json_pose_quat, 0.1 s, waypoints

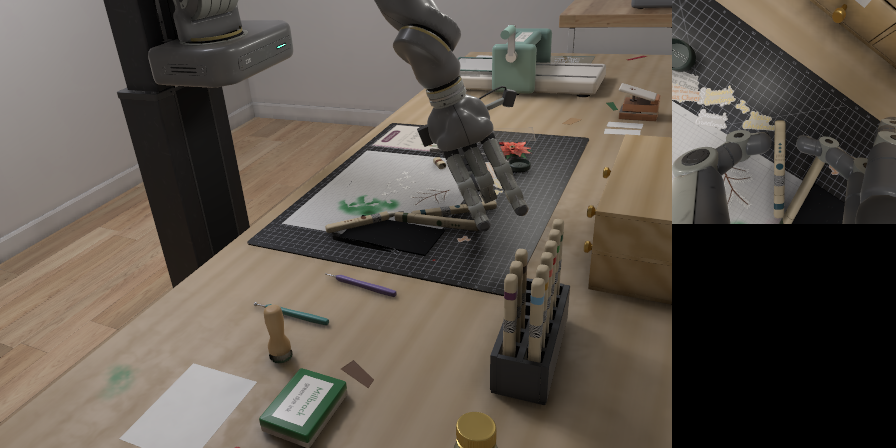R 694 -122 38, 30 10 -95, 52 -85 7, 30, tips 0 -28 158, 30 123 159, 0 25 160, -30 123 159. Camera 985 -1066 522, -47 75 -47, 87 48 -11
{"arm": {"position": [0.694, -0.122, 0.038], "rotation": [0.010, -0.949, -0.271, -0.159], "gripper": 0.030, "thumb": [0.000, -0.028, 0.158], "index": [0.030, 0.123, 0.159], "middle": [0.000, 0.025, 0.160], "ring": [-0.030, 0.123, 0.159]}}

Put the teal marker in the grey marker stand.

{"arm": {"position": [0.695, -0.122, 0.010], "rotation": [0.010, -0.949, -0.273, -0.158], "thumb": [0.000, -0.027, 0.158], "index": [0.030, 0.126, 0.156], "middle": [0.000, 0.026, 0.160], "ring": [-0.030, 0.126, 0.156]}}
